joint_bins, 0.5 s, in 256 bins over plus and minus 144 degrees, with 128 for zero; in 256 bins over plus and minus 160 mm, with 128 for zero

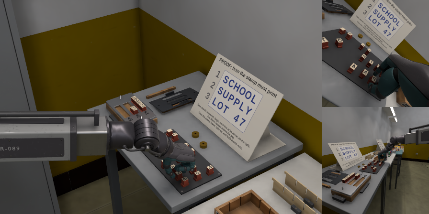R joints 15 81 59 18 -48 -30, 673 -103 33, 0 1 -100, 99 13 0, 9, tips 15 28 122, 15 67 123, 7 36 87, -9 32 78, -18 32 71. Torso joints 693. Base. Camera 237 -1026 963, 32 76 -56, 91 -41 -4

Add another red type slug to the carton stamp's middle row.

128 128 128 128 128 128 4 127 132 128 128 124 127 128 128 128 128 128 128 128 128 128 128 128 128 128
